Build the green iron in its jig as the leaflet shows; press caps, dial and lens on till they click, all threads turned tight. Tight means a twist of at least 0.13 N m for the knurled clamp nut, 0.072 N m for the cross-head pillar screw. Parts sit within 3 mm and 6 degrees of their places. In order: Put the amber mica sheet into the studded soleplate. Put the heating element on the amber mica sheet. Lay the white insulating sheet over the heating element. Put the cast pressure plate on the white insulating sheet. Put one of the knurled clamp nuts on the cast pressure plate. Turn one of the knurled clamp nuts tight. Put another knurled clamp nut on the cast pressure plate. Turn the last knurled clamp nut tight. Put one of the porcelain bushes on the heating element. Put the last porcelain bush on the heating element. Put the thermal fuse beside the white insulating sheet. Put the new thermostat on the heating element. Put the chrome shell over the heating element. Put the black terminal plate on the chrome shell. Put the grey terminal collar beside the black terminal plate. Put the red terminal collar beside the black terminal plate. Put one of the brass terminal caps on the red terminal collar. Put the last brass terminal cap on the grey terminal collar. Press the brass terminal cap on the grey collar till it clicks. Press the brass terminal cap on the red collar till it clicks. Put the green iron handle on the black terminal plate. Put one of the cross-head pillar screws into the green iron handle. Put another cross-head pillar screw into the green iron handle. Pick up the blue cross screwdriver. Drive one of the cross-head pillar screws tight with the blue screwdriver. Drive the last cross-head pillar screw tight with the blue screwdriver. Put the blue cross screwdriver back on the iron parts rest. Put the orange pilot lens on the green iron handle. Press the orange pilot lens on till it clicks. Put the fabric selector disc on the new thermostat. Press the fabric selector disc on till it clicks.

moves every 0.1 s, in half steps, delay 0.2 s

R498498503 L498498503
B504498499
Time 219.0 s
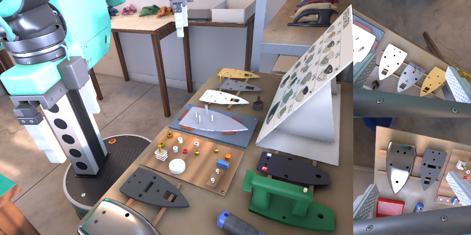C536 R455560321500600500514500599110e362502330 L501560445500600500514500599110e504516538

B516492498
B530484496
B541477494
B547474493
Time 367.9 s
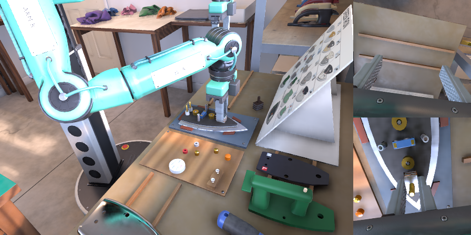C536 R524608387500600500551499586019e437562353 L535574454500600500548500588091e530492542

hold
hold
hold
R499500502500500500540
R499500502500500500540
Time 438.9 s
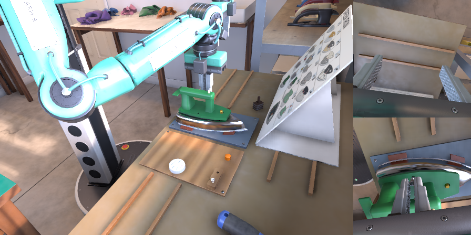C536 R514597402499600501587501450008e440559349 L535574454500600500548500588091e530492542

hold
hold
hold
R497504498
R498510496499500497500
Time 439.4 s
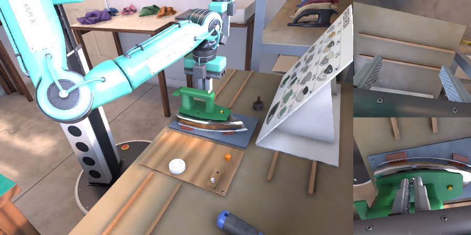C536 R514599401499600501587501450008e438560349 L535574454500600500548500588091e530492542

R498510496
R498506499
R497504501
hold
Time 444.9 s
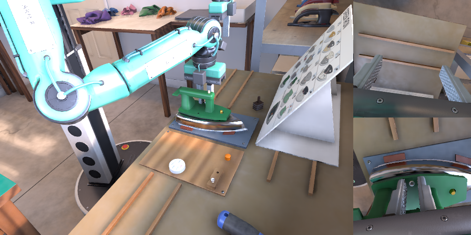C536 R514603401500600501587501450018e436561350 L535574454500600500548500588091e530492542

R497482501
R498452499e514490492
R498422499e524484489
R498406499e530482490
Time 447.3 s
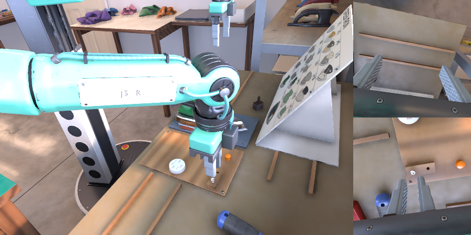C536 R511603333500600500550500587017e422527314 L535574453500600500548500588091e530492543

hold
hold
R501518503e511506505
R501536503
R500540504
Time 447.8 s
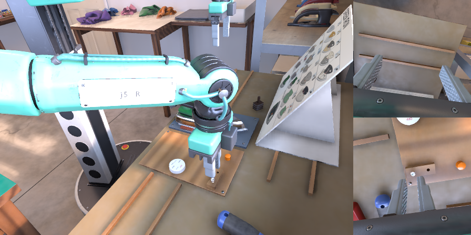C536 R511603333500600500550500587017e421527314 L535574453500600500548500588091e530492543

R498534503
R498520503
hold
hold
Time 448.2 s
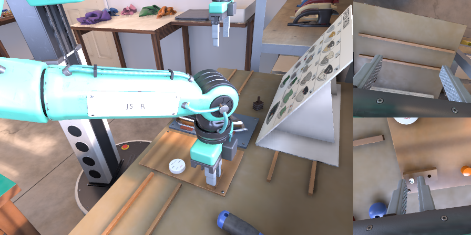C536 R511611333500600500550500587017e423530316 L535574453500600500548500588091e530492543

hold
hold
R499496502500500500483
hold
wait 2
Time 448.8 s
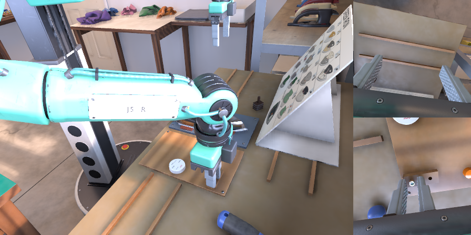C536 R511612333500600500550500587017e423530316 L535574453500600500548500588091e530492543

hold
hold
R499464502
R499428502
R499400502
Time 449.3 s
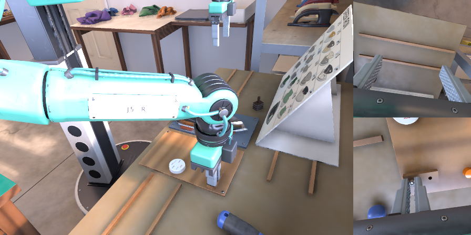C536 R511612333500600500550500587008e423530316 L535574453500600500548500588091e530492543

R498394506
R497394519500496500500
R497410538500486500500
R496440563502454501500
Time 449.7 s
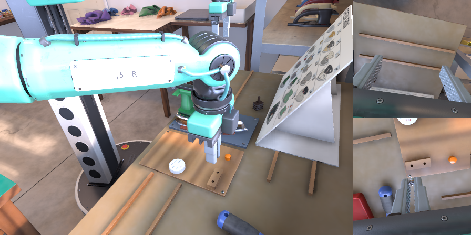C536 R511591334501600500549500587008e421523312 L534574453500600500548500588091e530492543

R494466584502420501500
R491488601500404500500
R492496611500404500500
R489498618500406500500
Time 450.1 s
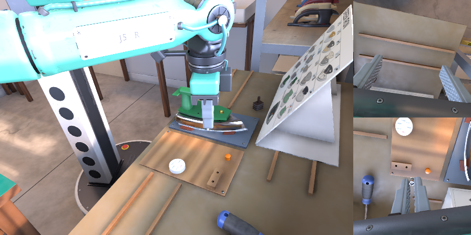C536 R510580348500600500511500599008e424520310 L535574454500600500548500588091e530492543

R489498618502406501500
R490498614502406501500
R490502605502412501500
R492520585501430498500e544522528
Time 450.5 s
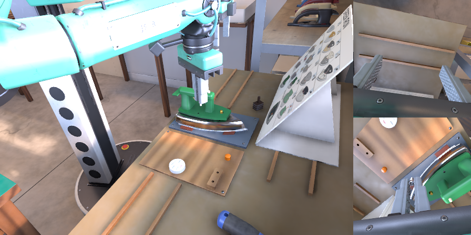C536 R508580372500600500444500583008e432525315 L535574454500600500548500588091e530492542

R493542560501454498500
R494564532500478500500
R496574514500492500500
R500564507
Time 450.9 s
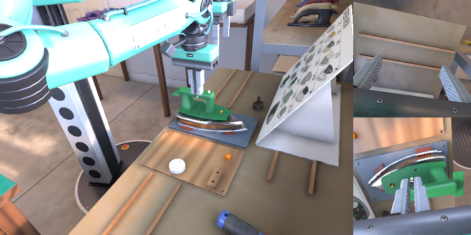C536 R507587387500600501414500550008e441531320 L535574454500600500548500588091e530492542

R504546512
R504522509
hold
hold
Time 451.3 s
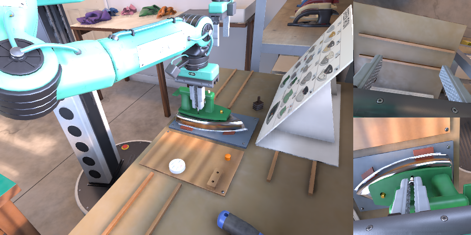C536 R508599389500600501413500549008e441536324 L535574453500600500548500588091e530492542

hold
R498502503502500501500
R498508503
R498510503
R497506501
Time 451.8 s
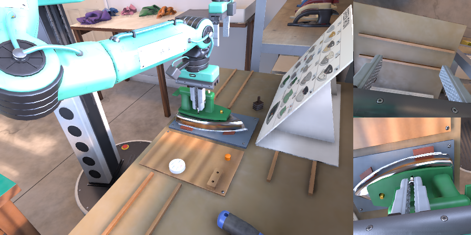C536 R508600390500600501413499549008e441536325 L535574454500600500548500588091e530492542

R497502501
hold
hold
R499502502499500502500
R499506502
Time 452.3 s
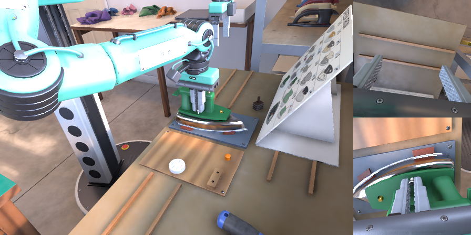C536 R508601390500600502413499549008e440537325 L535574454500600500548500588091e530492542

R498504503499500502500
hold
hold
R499502502
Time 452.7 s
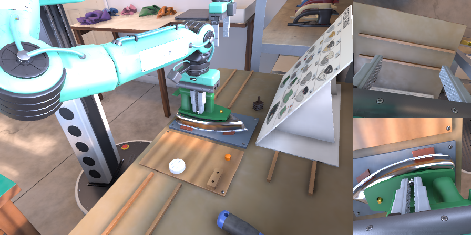C536 R508603390498600501413498549008e441538326 L535574454500600500548500588091e530492542

R499504502497500501500
R499504502
hold
hold
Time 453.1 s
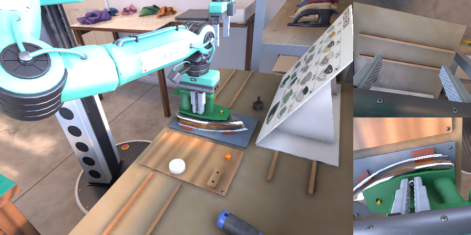C536 R507603390498600500413498549008e441538326 L535574454500600500548500588091e530492542

R499500502501500498510
R499500502501500498509
hold
hold
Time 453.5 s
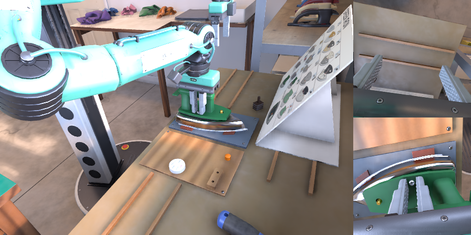C536 R507603390498600500413498549018e441538326 L535574454500600500548500588091e530492542

R499482502
R499454502
R499426502
R499408502
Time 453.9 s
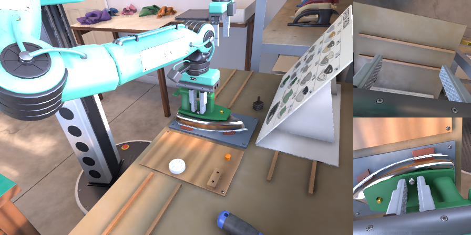C536 R508601390498600500413499549017e441538326 L535574454500600500548500588091e530492542

R501418487499508502500
R506448461499524502500
R509476433500540500500
R512492410500552500500
